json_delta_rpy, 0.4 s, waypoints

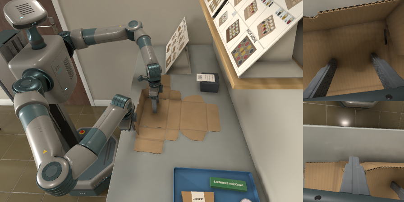R 492 -230 52, 4 27 -96, 13 95 27, 0. L 617 -31 15, 1 0 -100, 15 99 0, 79. Base. Camera 644 -861 845, -5 72 -69, 100 2 -5

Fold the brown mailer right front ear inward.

{"right": {"position": {"x": 58.5, "y": 40.0, "z": 8.1}, "rotation": {"roll": 6.0, "pitch": -0.9, "yaw": -0.1}}, "left": {"position": {"x": 0.6, "y": 0.4, "z": -10.7}, "rotation": {"roll": -0.1, "pitch": -0.3, "yaw": 0.0}}, "base": {"forward": 0.0, "left": -0.1, "turn_left": 0.0}}
